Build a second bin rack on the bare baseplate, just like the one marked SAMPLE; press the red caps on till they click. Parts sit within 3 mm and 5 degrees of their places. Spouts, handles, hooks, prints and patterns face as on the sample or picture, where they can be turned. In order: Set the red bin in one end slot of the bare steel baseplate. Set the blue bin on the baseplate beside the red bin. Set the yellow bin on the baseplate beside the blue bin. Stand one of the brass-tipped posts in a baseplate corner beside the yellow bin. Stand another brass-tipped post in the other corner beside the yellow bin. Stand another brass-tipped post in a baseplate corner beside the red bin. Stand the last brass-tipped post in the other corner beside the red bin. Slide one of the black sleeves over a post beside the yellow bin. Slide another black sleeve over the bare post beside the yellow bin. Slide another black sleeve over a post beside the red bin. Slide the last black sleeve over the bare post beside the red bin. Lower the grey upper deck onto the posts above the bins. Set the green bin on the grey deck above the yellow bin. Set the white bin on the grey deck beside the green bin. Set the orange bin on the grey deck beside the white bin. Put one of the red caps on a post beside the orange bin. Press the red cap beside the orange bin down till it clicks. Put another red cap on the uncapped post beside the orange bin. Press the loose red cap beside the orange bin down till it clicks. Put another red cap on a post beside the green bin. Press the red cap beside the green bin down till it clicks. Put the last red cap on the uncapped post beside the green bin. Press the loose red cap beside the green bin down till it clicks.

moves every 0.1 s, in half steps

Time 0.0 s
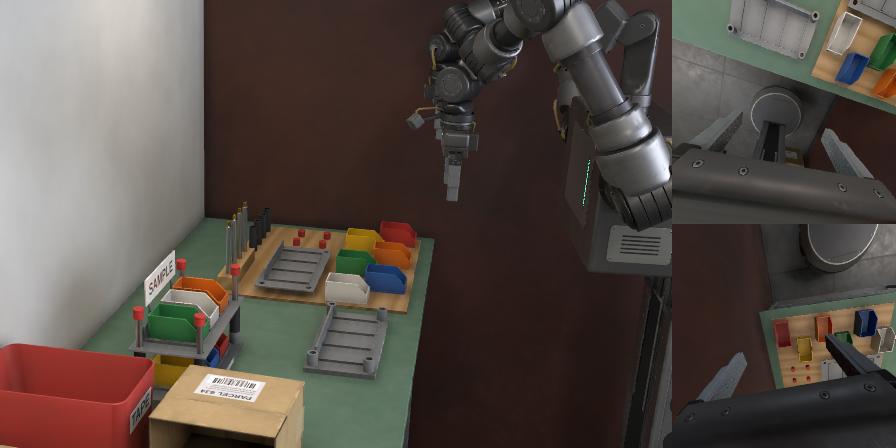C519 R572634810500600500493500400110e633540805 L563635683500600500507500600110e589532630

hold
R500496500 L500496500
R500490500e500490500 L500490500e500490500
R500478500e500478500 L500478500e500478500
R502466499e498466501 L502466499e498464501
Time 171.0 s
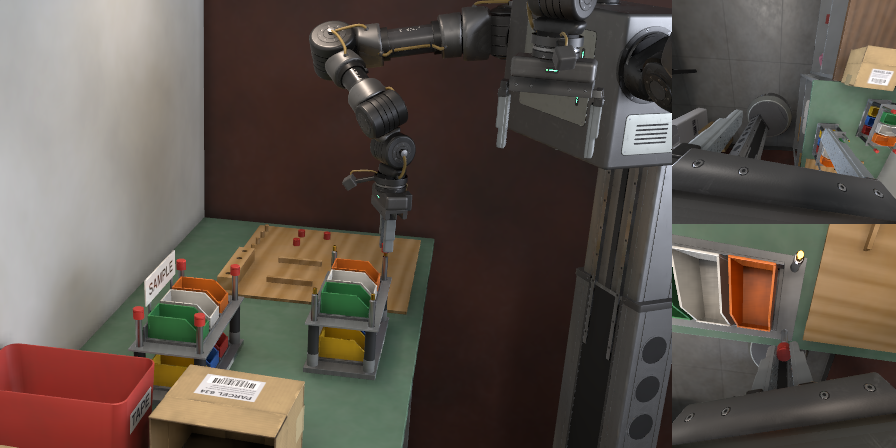C519 R534671693500600500478500598018e502574738 L576581557500600500405500533110e635503536

hold
hold
hold
R500506500
R502510499500500500510
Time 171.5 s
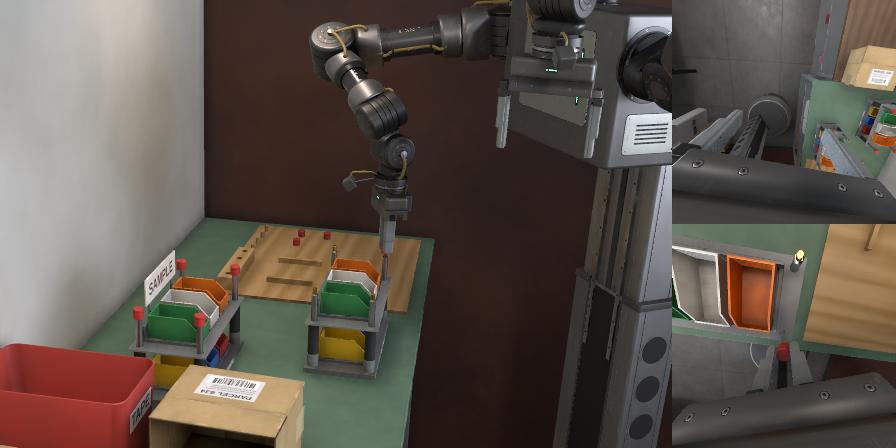C519 R534672693500600499478500598018e503575738 L576581557500600500405500533110e635503536

R503510501502500499506
hold
R500500500
R500496500
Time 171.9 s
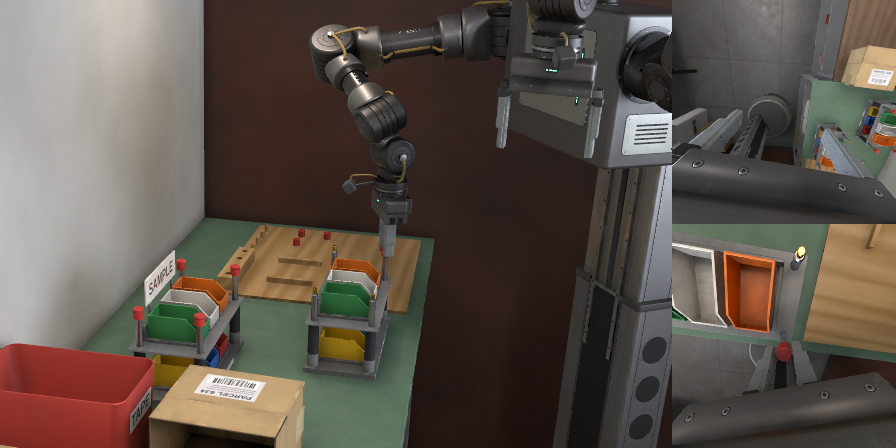C519 R534673693500600500478500598024e503576738 L576581557500600500405500533110e635503536

R500484500
R500472500
R500474500
R500486500
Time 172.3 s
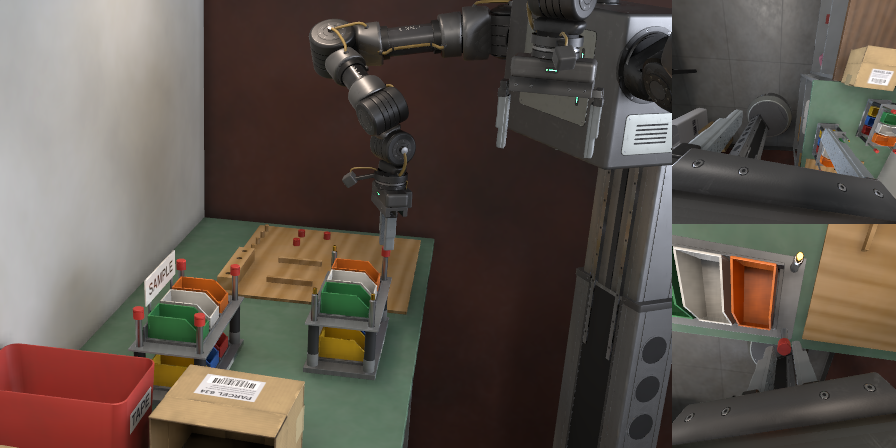C519 R534669693500600500478500598024e502573738 L576581557500600500405500533110e635503536

hold
hold
R500500500500500500476
hold
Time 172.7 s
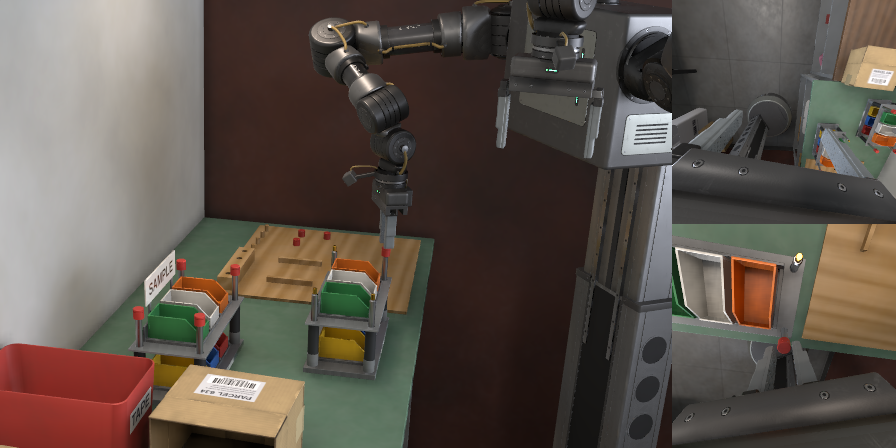C519 R534668693500600500478500598020e502573737 L576581557500600500405500533110e635503536

hold
hold
hold
R501508502
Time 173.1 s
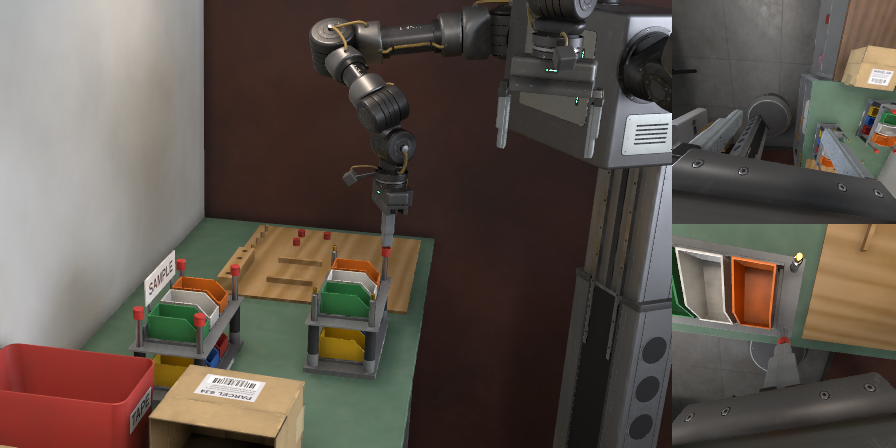C519 R534668693500600500478500598000e502573737 L576581557500600500405500533110e635503536

R501518502
R499522503
R499520503
R498524504
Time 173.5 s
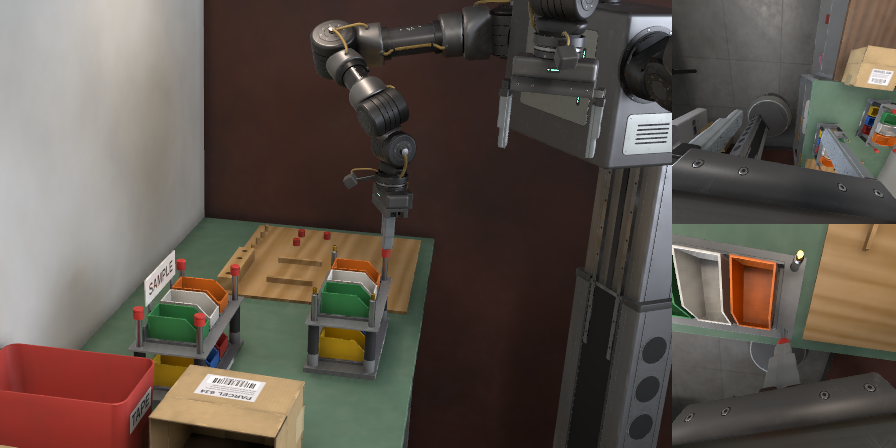C519 R534670693500600500478500598000e502574738 L577581557500600500405500533110e634503536

R498530504
R496532505
R497534507
hold
R496502501500500500510
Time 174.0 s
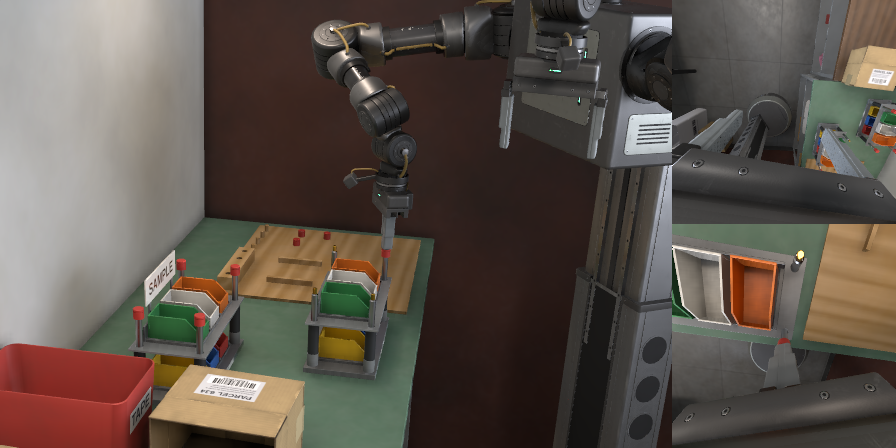C519 R534670693499600500478500598000e503574738 L577581556500600500405500533110e634503536

R496502501500500500505
R493504497
hold
R500504500500500500500 L503500501
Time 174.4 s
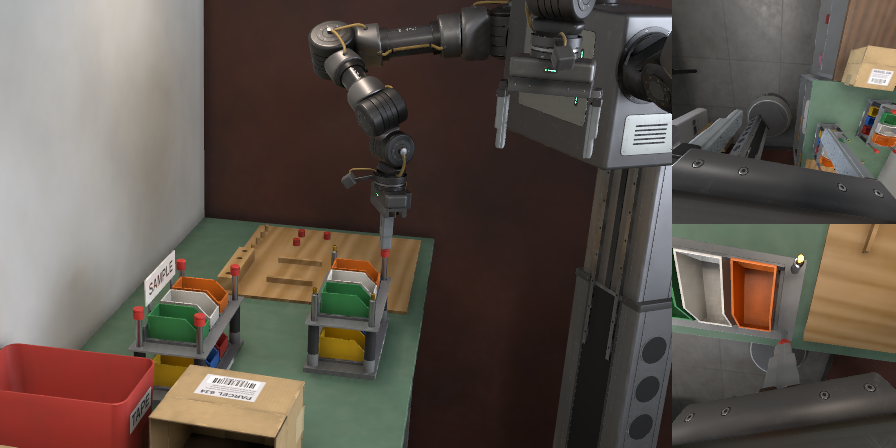C519 R533670693500600500478500598000e502574738 L576581557500600500405500533110e634503536

R501502502
R498500501
hold
hold
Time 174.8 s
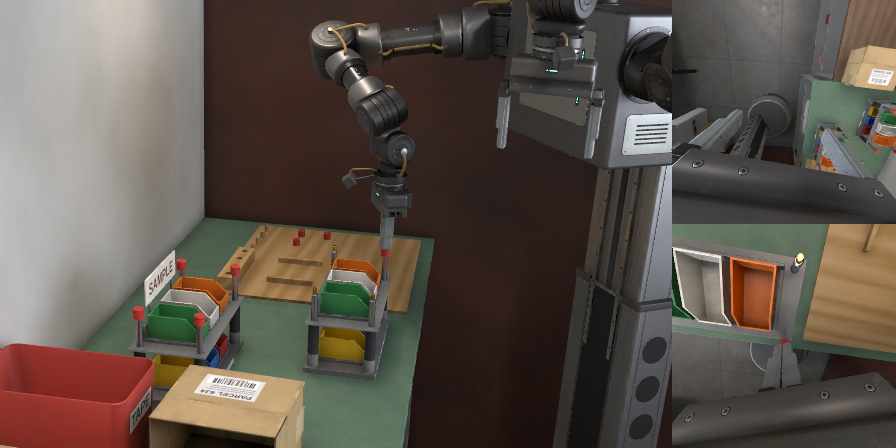C519 R533670693500600500478500598000e502574738 L576581557500600500405500533110e634503536

hold
R500482500
R497466507500502500500
R484468533500508500500 L500500500
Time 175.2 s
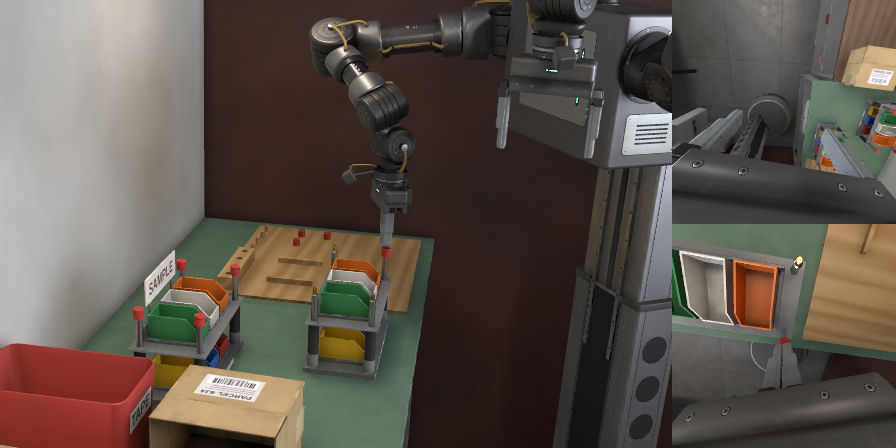C519 R533667693500600500479500598000e502572739 L576581557500600500405500533110e634503536

R470486565500514500536
R460510589500518500500
R455526600500518500500e525502624
R454536602500520500500
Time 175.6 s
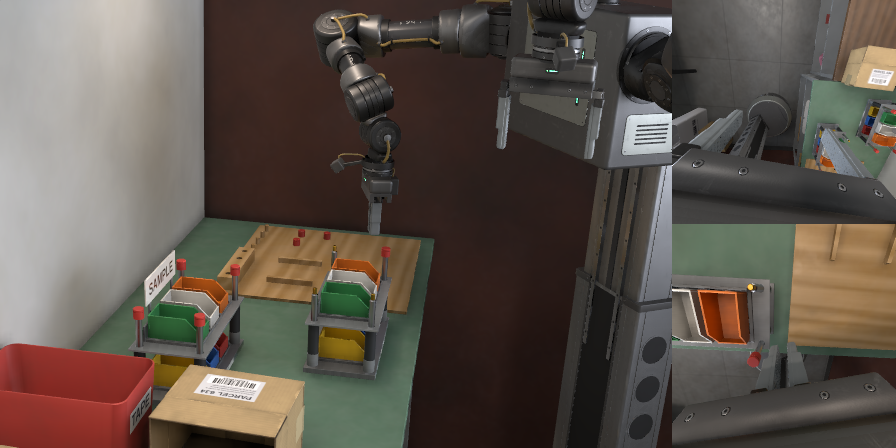C519 R526667709500600500489500599018e505570759 L576581557500600500405500533110e635503536

R453536601500520500500
R454536598500520500500
R454536598500520500500
R455536597500520500500
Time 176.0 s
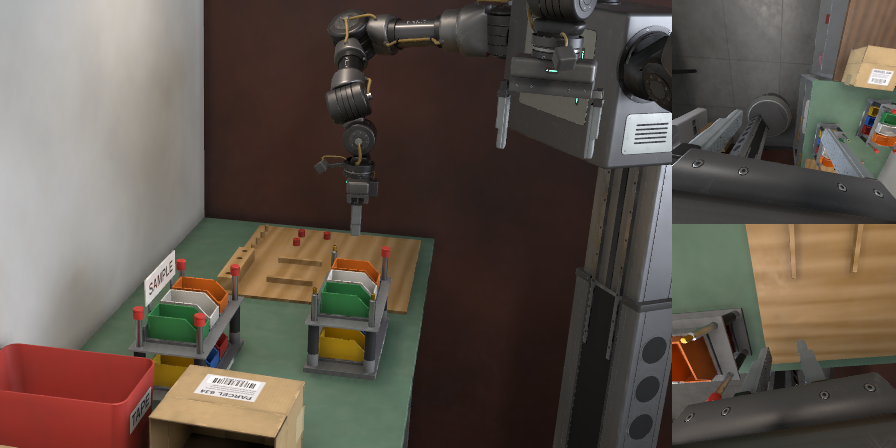C519 R517674729500600500503500600036e515572781 L576581556500600500405500533110e634503536

R454536598501520502500e544500570
R452536599501520502500e541500559
R454536598500520500500e538500551
R455536597500520500500e534502542
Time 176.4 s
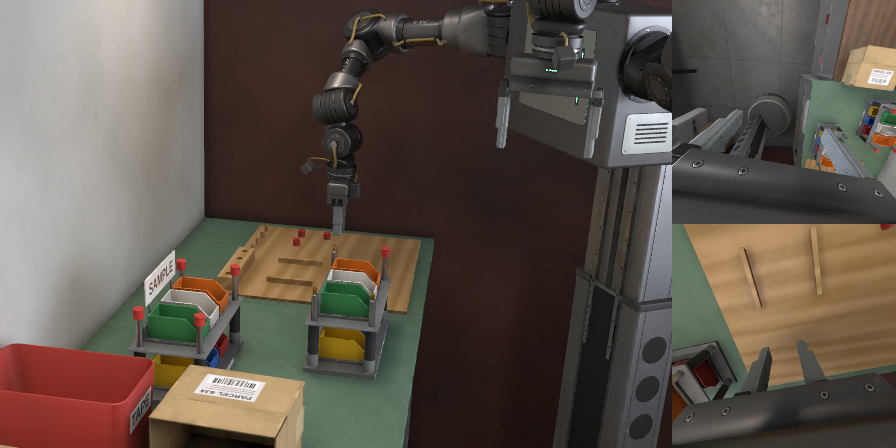C519 R509682749500600500517500599036e524572793 L576581557500600500405500533110e634503536

R454536598500520500500
R454536598501520502500
R455536600501520502500
R454536598501520502500
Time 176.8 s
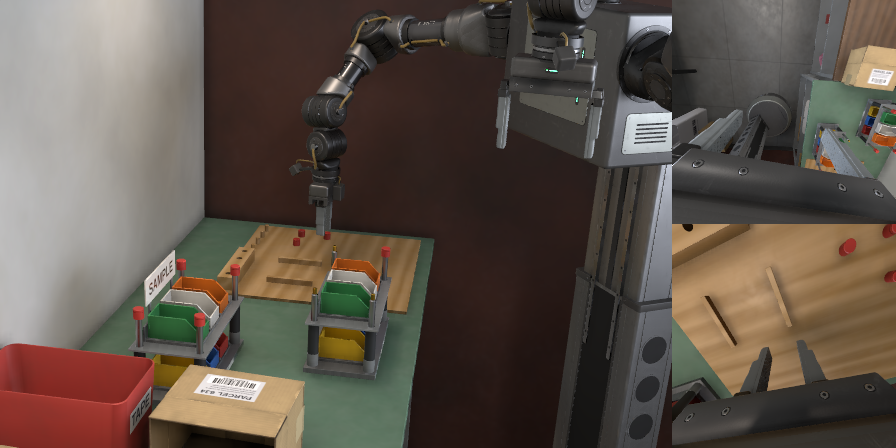C519 R500689769500600500531500595036e529574799 L576581557500600500405500533110e634503536

R454536598500520500500
R454536595500520500500
R454536598500520500500
R455534597501520502500
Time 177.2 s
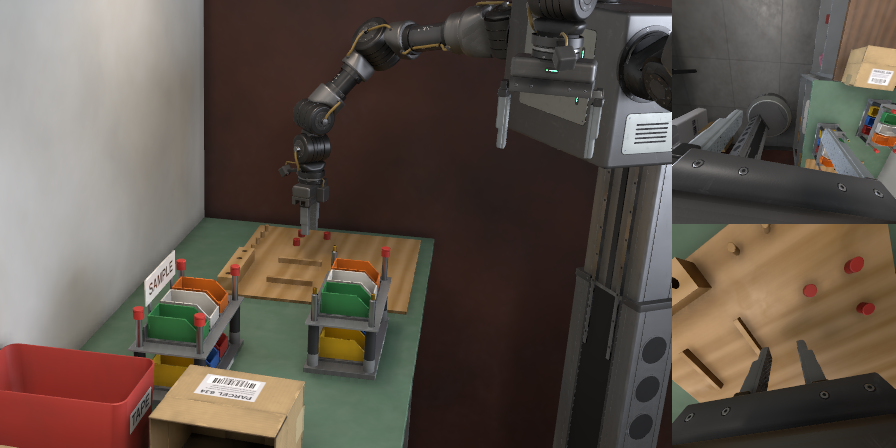C519 R491697789501600500544500590036e529579798 L576581557500600500405500533110e634503536

R459532592501518502500
R465526573501516502500
R475518552501510502500
R487510526
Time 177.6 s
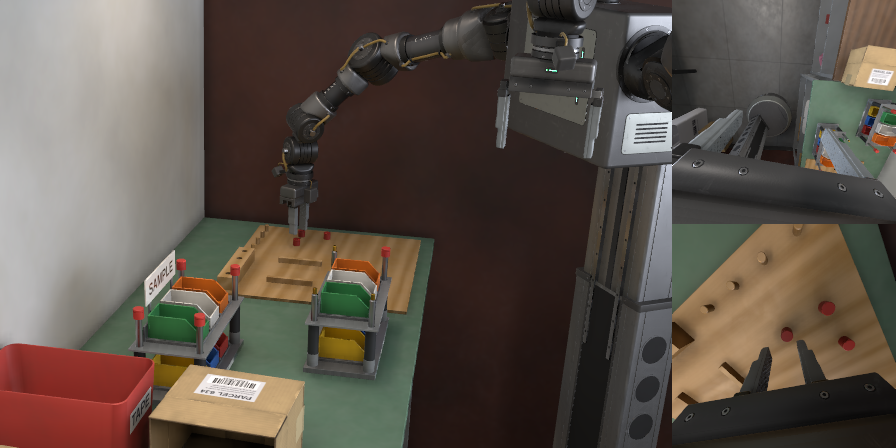C519 R484702804500600500553500585036e527587792 L576581557500600500405500533110e634503536

R495504511501502502500
hold
R500498500
hold
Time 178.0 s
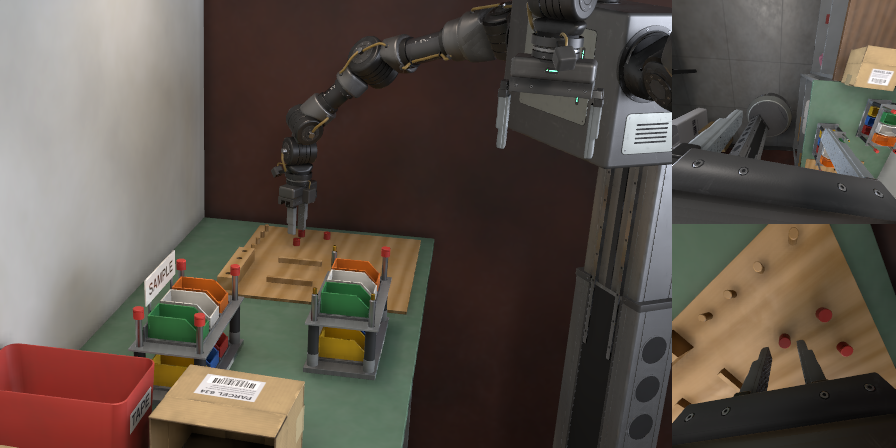C519 R483703805499600500554500584036e527588792 L576581557500600500405500533110e634503536

R500508500
R500526500499500498500
R503540501
R501542502
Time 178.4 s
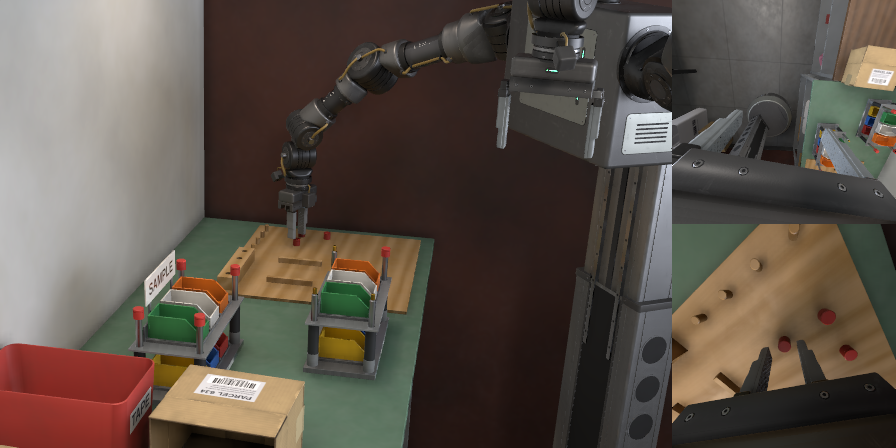C519 R484707805500600499554500584036e527592789 L576581557500600500405500533110e634503536

R501532502
hold
hold
hold
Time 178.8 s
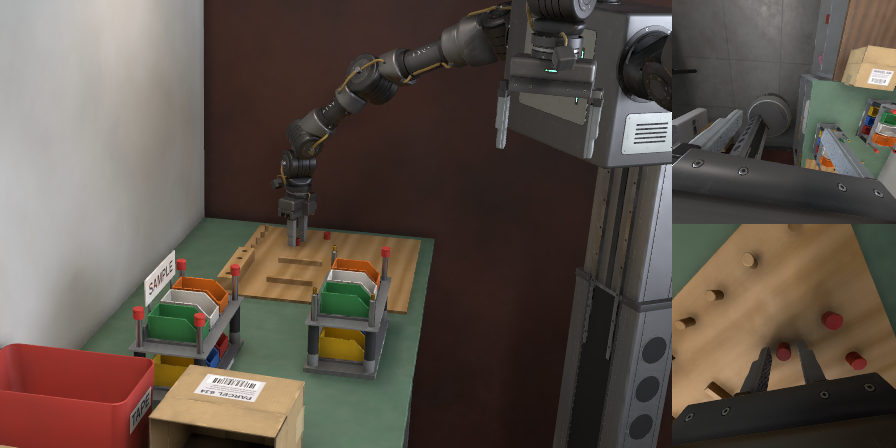C519 R484711806500600499554500584036e527597786 L576581557500600500405500533110e634503536

R500500500500500500464
hold
hold
hold
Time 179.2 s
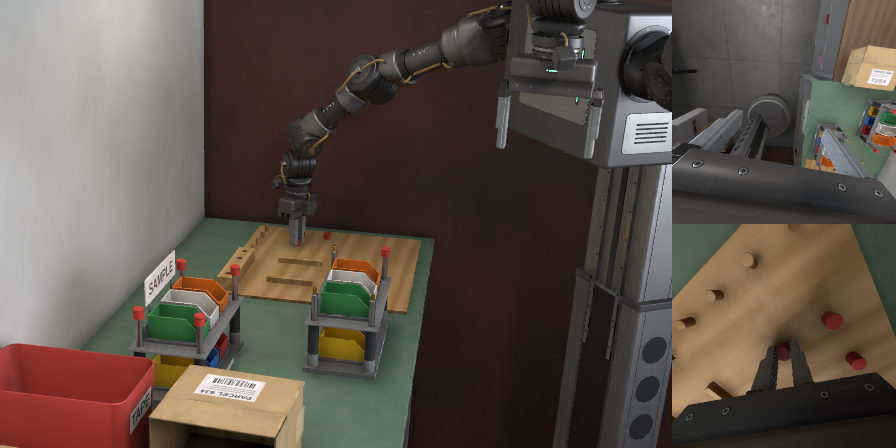C519 R484711806500600499554500584018e527597785 L576581557500600500405500533110e634503536

hold
hold
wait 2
R501482497
R502464489500498500500
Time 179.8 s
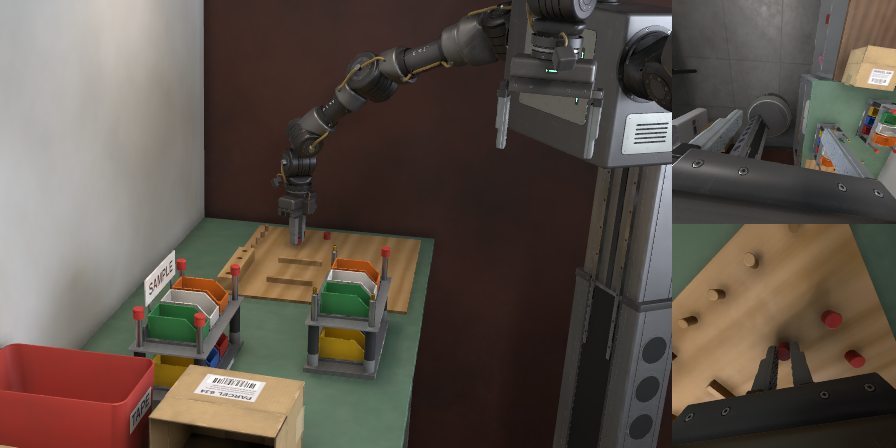C519 R484709805500600500554500584018e527596786 L576581557500600500405500533110e634503536

R509454460500494500500e497430538
R519456426500488500500
R525456402500484500500
R525456395500484500500
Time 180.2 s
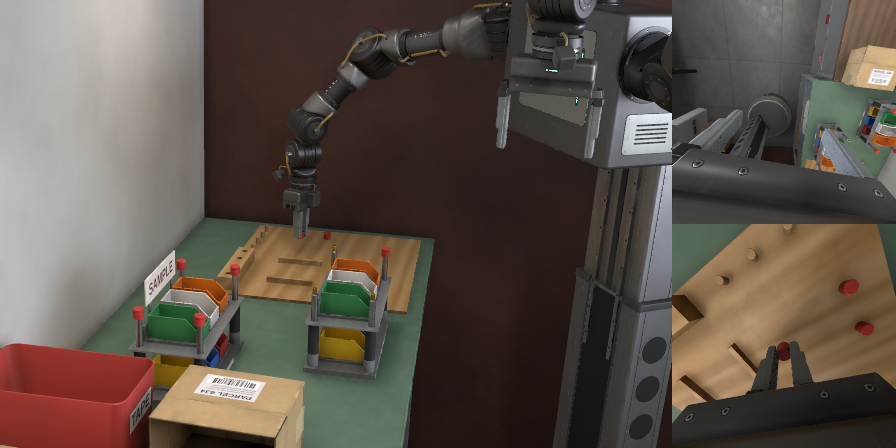C519 R487700790499600500546500589018e527583794 L576581557500600500405500533110e634503536

R525458395499484498500
R526460397499484498500
R526460397499484498500
R525460395499482498500e480478482
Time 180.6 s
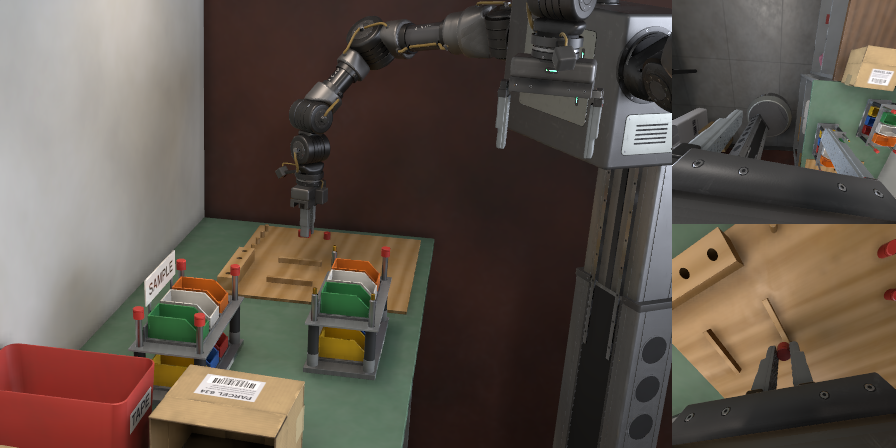C519 R491692770500600500537500593018e526577795 L576581557500600500405500533110e634503536

R525460395499482498500e475480474
R525460395500484500500
R525460395500484500500
R525460395499484498500
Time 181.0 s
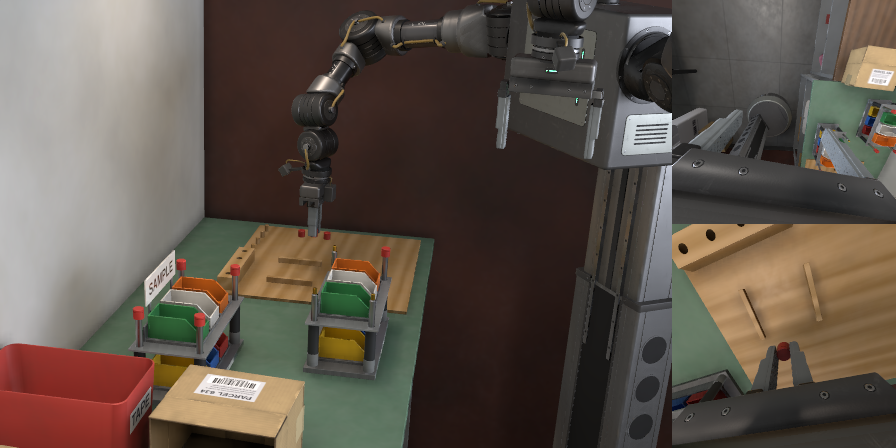C519 R496684749500600500525500597018e521573789 L576581557500600500405500533110e634503536

R526460397501484497500
R524460398502484499500
R523460396500484500500e462486434
R525460395499484498500e460480425
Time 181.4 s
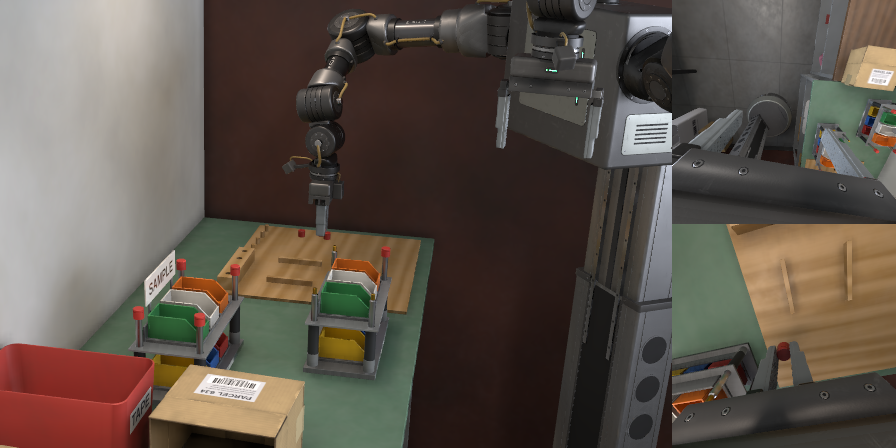C519 R500676728500600500514500599018e513572778 L576581557500600500405500533110e634503536

R526460397499484498500e464482423
R526460397500482500500
R524460401500484500500
R523462404500484500500
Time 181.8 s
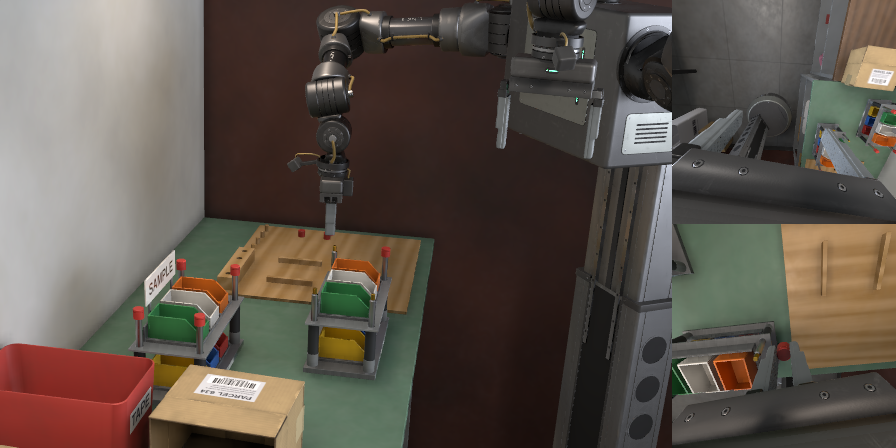C519 R505667708500600500503500600018e506568762 L576581557500600500405500533110e634503536

R518470424500488500500
R513478445500492500500
R507488471499496498500
R503496491
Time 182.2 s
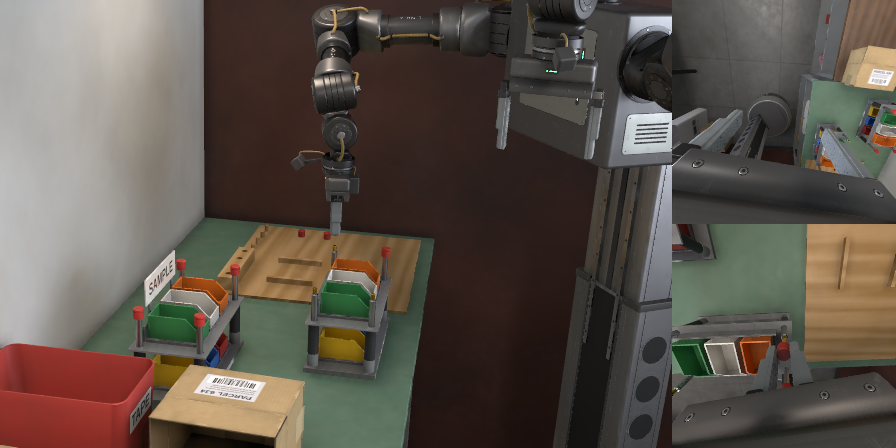C519 R507664697501600500498500600018e503566751 L576581556500600500405500533110e634503536

hold
hold
hold
R500512500
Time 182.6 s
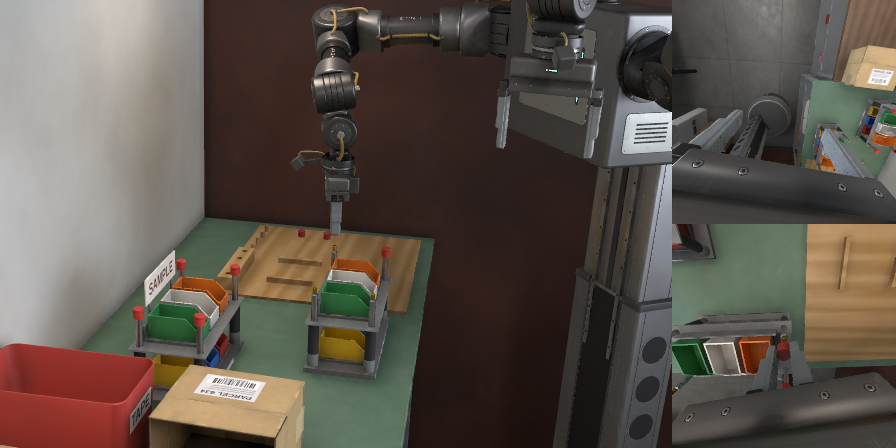C519 R507664698501600499498501600018e503566752 L576581557500600500405500533110e634503536

R502522499
R503530501
R500528500
R498522501
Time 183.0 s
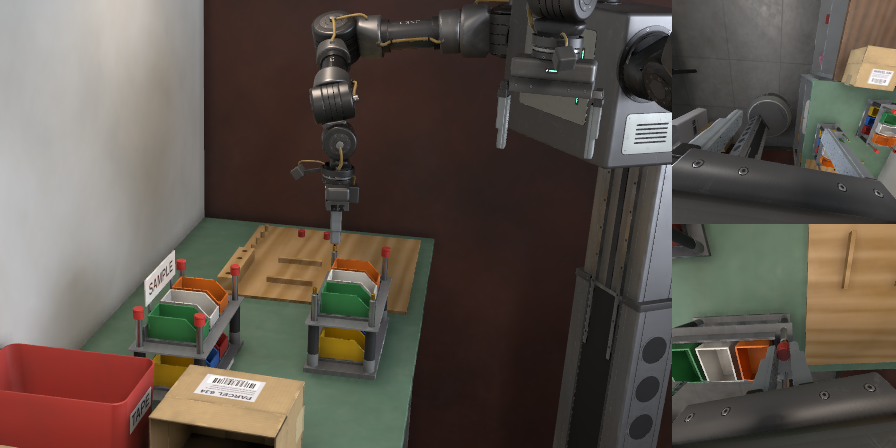C519 R507669698501600500498501600018e504570751 L576581557500600500405500533110e634503536

R500514500
R500508500
R500508500
hold
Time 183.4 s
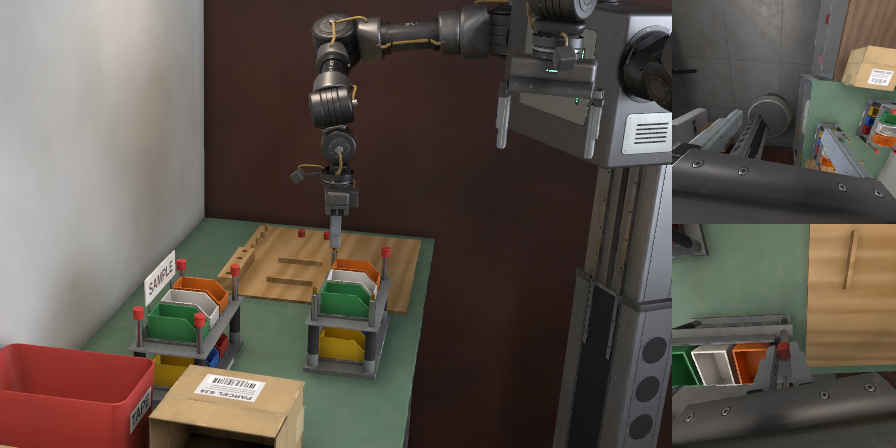C519 R507671698501600500498501600018e504572751 L576581556500600500405500533110e634503536

hold
hold
R503504501
R502510499500500500510
R500510500500500500507
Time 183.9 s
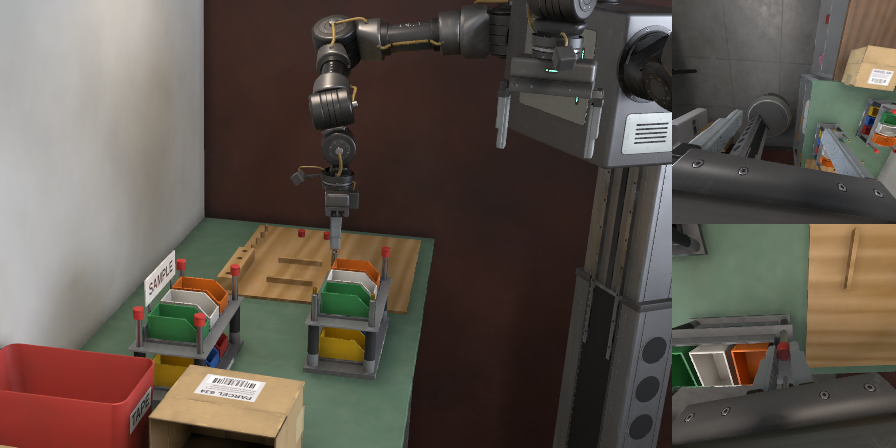C519 R507672698501600499498501600022e504573751 L576581557500600500405500533110e634503536

R500504500
hold
R500496500
R500484500e497480495
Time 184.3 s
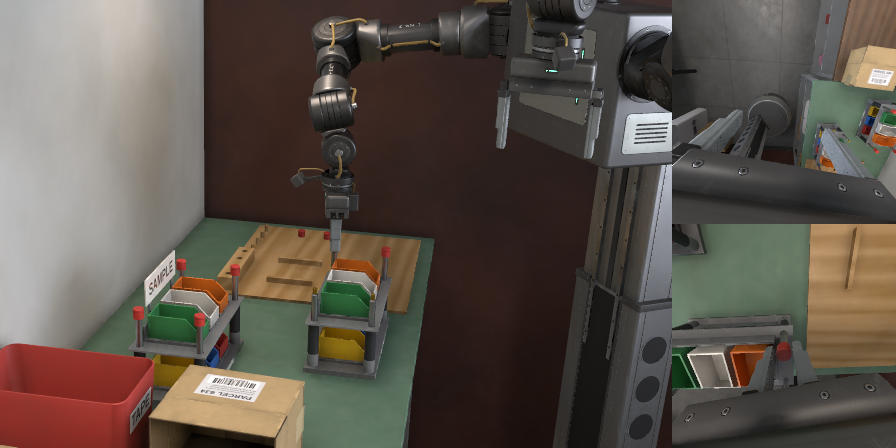C519 R507673698501600499498501600025e504573751 L576581557500600500405500533110e634503536

R500470500e497474495
R500474500501500502500
R500486500
hold
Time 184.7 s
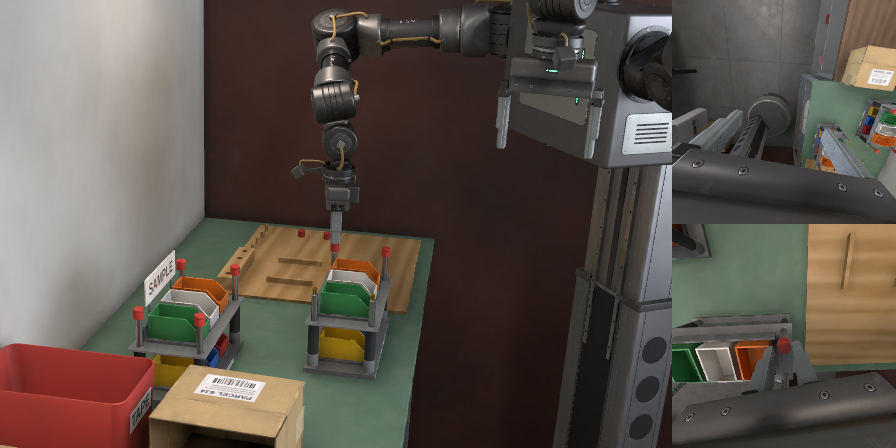C519 R507668698500600500498500600025e503569750 L576581556500600500405500533110e634503536

hold
R498500501500500500476
hold
hold
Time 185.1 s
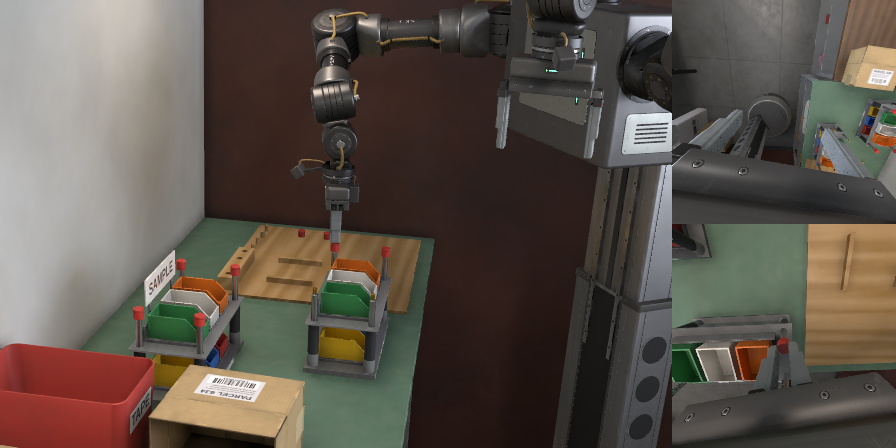C519 R507668698500600500498500600008e503569750 L576581557500600500405500533110e634503536

hold
hold
hold
R500502500
R500510500
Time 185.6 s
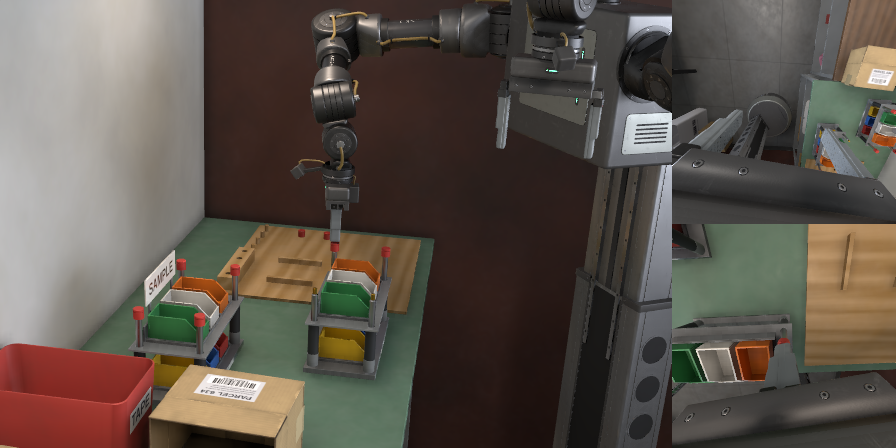C519 R507669698500600500498500600000e503569750 L576581557500600500405500533110e634503536

R500518500
R501522502
R501522502
R501528504
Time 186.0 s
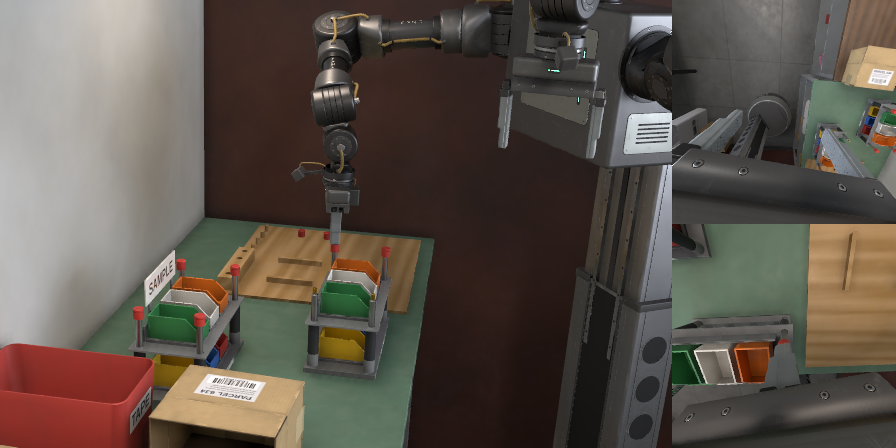C519 R507670697499600500498500600000e503570750 L577581556500600500405500533110e634503536

R499534506
R499536506
R499540506
R494504502500500500510
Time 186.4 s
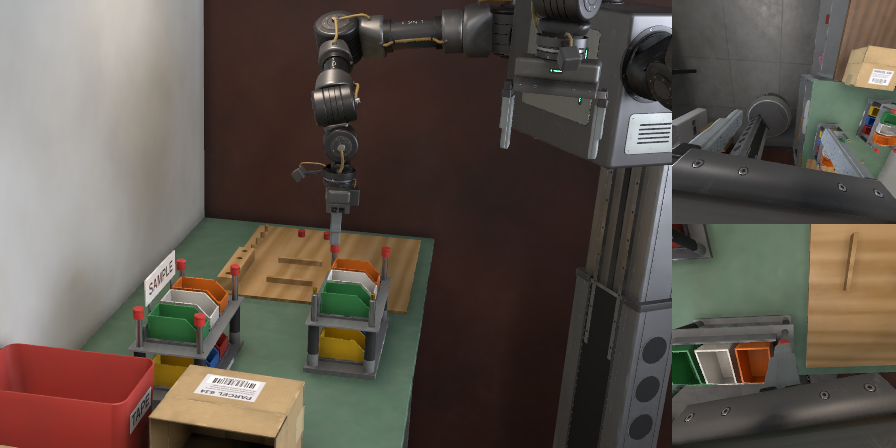C519 R507670697499600500497500600000e503571750 L578581556500600500405500533110e634503536

R494504502500500500505
hold
hold
hold
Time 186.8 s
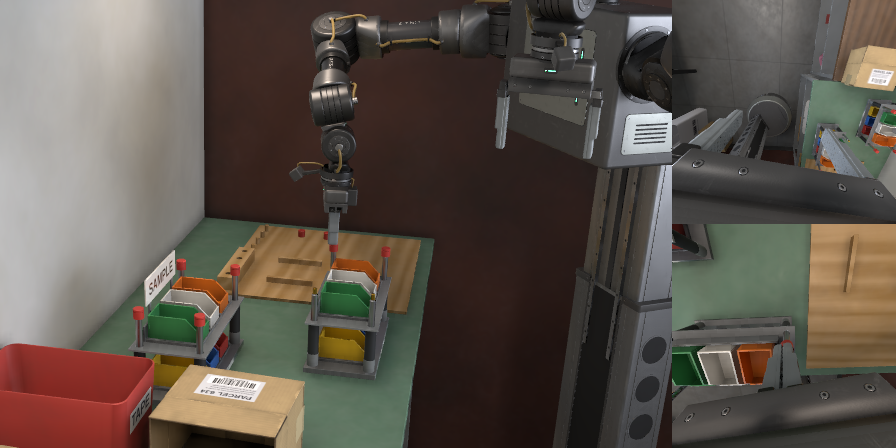C519 R506670697499600499497501600001e503570750 L576581557500600500405500533110e634503536

R502502503
hold
hold
hold
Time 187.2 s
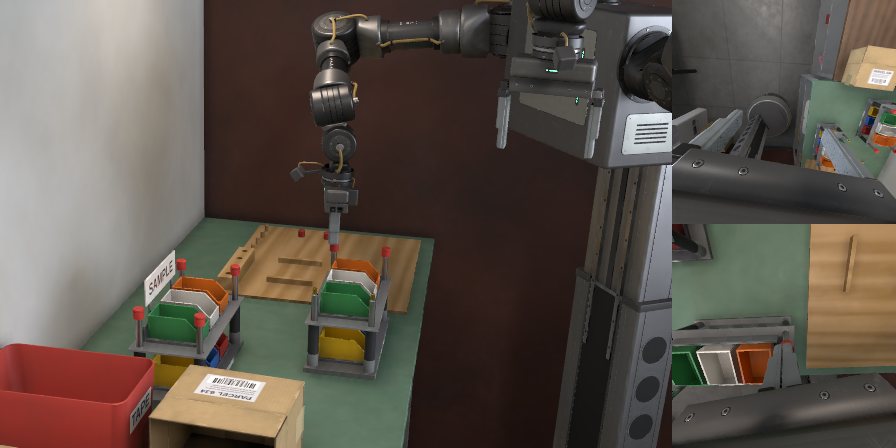C519 R506670697499600499497501600000e503570750 L576581557500600500405500533110e634503536

hold
R501482502
R500466507
R498468536500506500500
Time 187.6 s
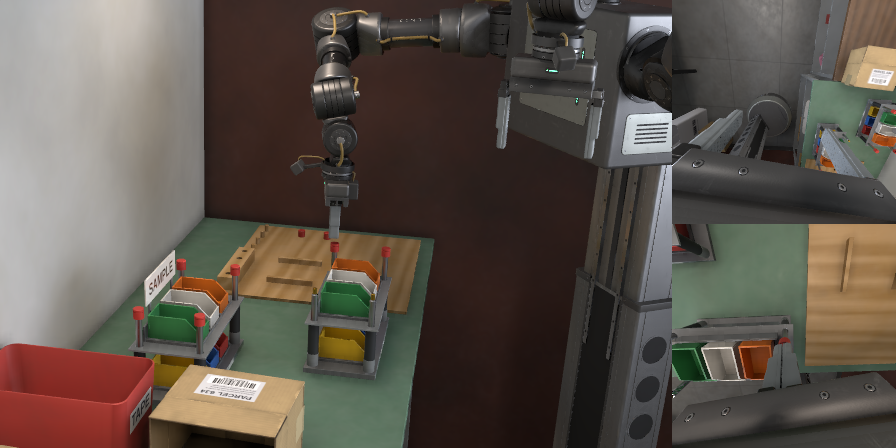C519 R506666698499600499498501600000e503568751 L576581556500600500405500533110e634503536

R497488573502514499536
R496510600501518497500
R497524607499520498500e532506599
R497534612500520500500e537508596
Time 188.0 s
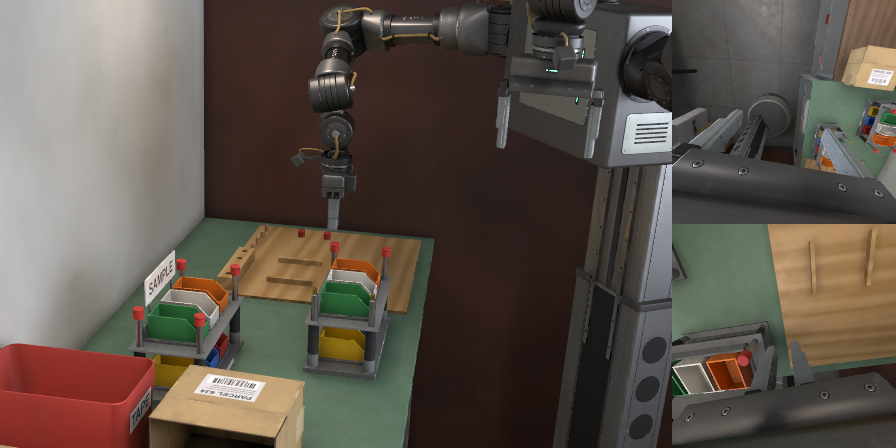C519 R506668717500600499510501599027e508568768 L576581557500600500405500533110e634503536

R496536610500520500500
R496538610500520500500
R497536607500520500500
R496536610500520500500
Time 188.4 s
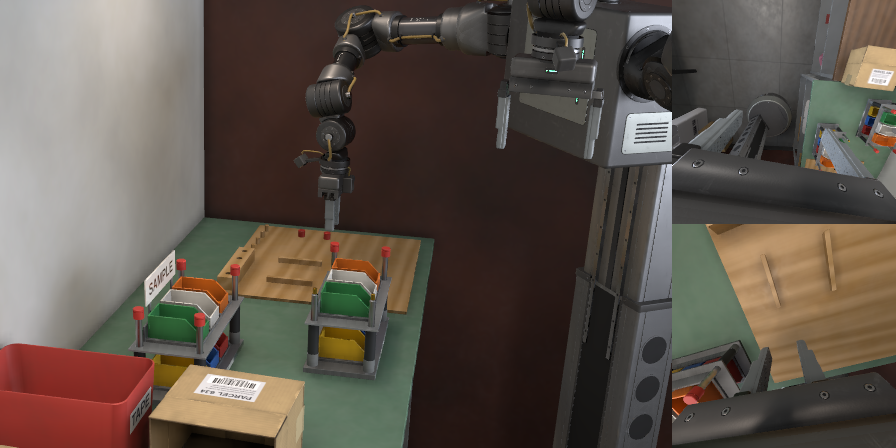C519 R505675739500600500524501597036e518570786 L576581556500600500405500533110e634503536

R496536610500518500500
R498536609500518500500
R497536607500520500500
R495536606500520500500e541498545
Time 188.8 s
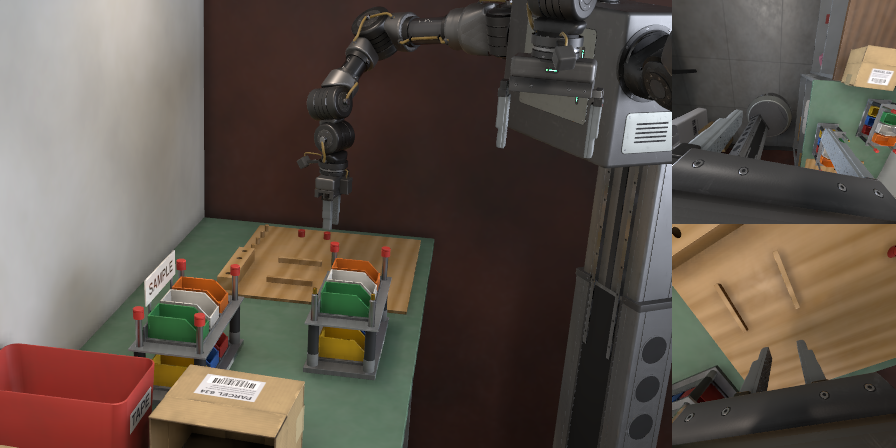C519 R505683761500600499537501593036e528572799 L576581557500600500405500533110e634503536

R495536608500520500500
R495536608501520502500
R498536609501520502500 L500500500
R499536610500520500500
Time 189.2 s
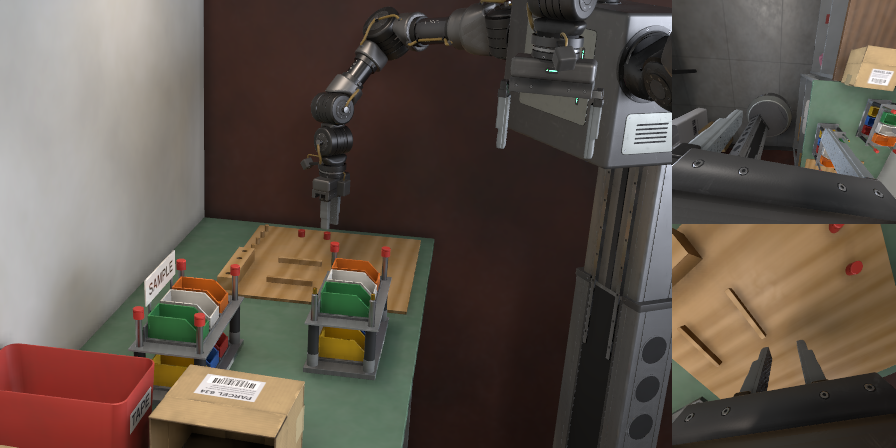C519 R505690783500600500549500587036e536572805 L576581557500600500405500533110e634503536

R497536607500520500500
R496536610502520499500
R495536606500518500500
R495534606500518500500
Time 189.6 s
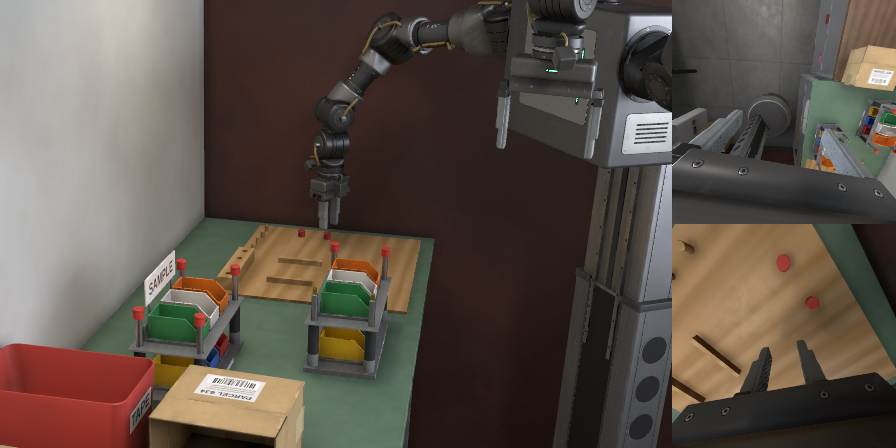C519 R504698805501600499561500580036e539575807 L576581557500600500405500533110e634503536

R496534600500518500500
R498526582501516502500
R498518557501512502500
R499508530
